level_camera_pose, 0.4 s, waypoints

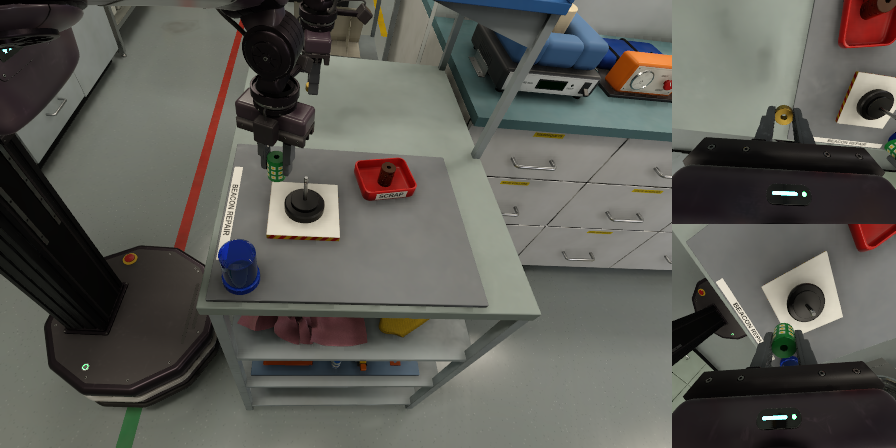R -53 442 466, 0 100 0, 95 0 -33, 30. L 0 430 705, 0 100 0, 8 0 -100, 24. Base. Camera 1436, 9 79 61, 99 -11 0
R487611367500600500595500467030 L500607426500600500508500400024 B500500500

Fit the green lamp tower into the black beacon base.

R500606368500600500599500489024 L500607426500600500508500400013
